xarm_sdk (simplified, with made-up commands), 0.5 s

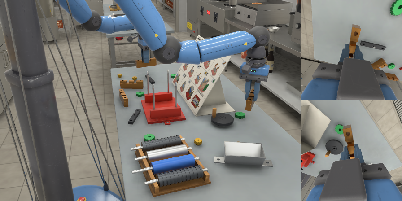R 443 -563 118, -1 0 -100, 26 -97 0, 19. L 626 143 84, 0 0 -100, -48 -88 0, 19. Base. Camera -579 -974 600, 67 61 -42, 66 -75 -4
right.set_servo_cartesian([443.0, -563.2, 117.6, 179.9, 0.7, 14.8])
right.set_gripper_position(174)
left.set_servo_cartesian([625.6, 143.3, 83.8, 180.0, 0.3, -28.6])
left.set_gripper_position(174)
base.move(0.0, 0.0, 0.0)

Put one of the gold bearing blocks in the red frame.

right.set_servo_cartesian([444.4, -560.1, 121.9, 179.8, 0.2, 14.3])
right.set_gripper_position(10)
left.set_servo_cartesian([624.6, 143.0, 86.0, 180.0, 0.1, -28.6])
left.set_gripper_position(10)
base.move(-0.1, 0.0, 0.0)
